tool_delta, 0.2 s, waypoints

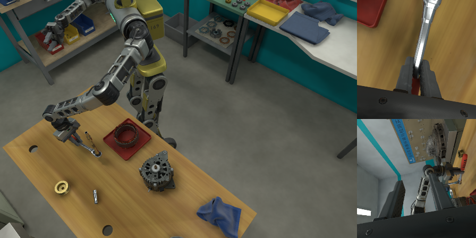R -678 844 1067, -7 0 -100, 0 100 0, 40. L -497 1081 624, 27 95 -15, -50 1 -87, 13. Base. Camera 1176, 0 82 58, 100 0 0

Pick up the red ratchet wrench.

R500500500500500500500 L484490473500490513487 B500500500
